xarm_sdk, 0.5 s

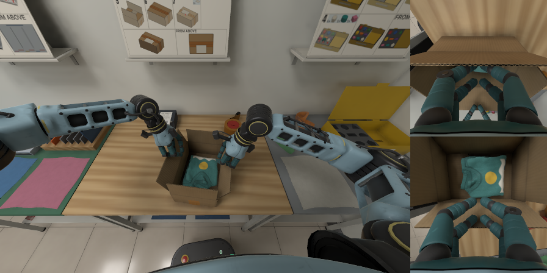R 398 -127 188, 9 30 -95, 95 -32 -1, 5, tips 18 -11 131, 19 10 131, -19 10 131, -19 -10 131. L 464 53 183, -11 -29 -95, 94 -33 -1, 2, tips 19 9 131, 19 -9 131, -19 -9 131, -19 9 131. Base. Head -9 49. Camera 131 -12 644, 65 -10 -75, -15 -99 0
right.set_servo_cartesian([398.3, -126.9, 188.3, -179.3, -18.3, 71.4])
right.set_gripper_position(38)
right.move_thumb(18.3, -10.8, 131.3)
right.move_index(18.6, 10.5, 131.1)
right.move_middle(-18.6, 10.2, 130.7)
right.move_ring(-18.6, -10.3, 130.8)
left.set_servo_cartesian([464.4, 52.9, 182.8, -179.2, 18.0, 71.1])
left.set_gripper_position(18)
left.move_thumb(18.8, 9.4, 131.1)
left.move_index(18.6, -9.2, 131.2)
left.move_middle(-18.6, -9.3, 131.1)
left.move_ring(-18.6, 9.1, 131.1)
base.move(0.0, 0.0, 0.0)
head.move(-8.6, 48.7)

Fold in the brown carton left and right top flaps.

right.set_servo_cartesian([396.9, -131.5, 186.9, -179.3, -18.1, 71.3])
right.set_gripper_position(39)
right.move_thumb(18.3, -10.7, 131.3)
right.move_index(18.6, 10.7, 130.7)
right.move_middle(-18.6, 9.7, 130.4)
right.move_ring(-18.6, -10.3, 131.8)
left.set_servo_cartesian([466.6, 57.4, 182.0, -179.3, 17.9, 71.1])
left.set_gripper_position(15)
left.move_thumb(19.3, 9.2, 130.9)
left.move_index(18.6, -8.7, 130.4)
left.move_middle(-18.6, -9.3, 130.7)
left.move_ring(-18.6, 9.9, 131.0)
base.move(0.2, -0.2, 0.0)
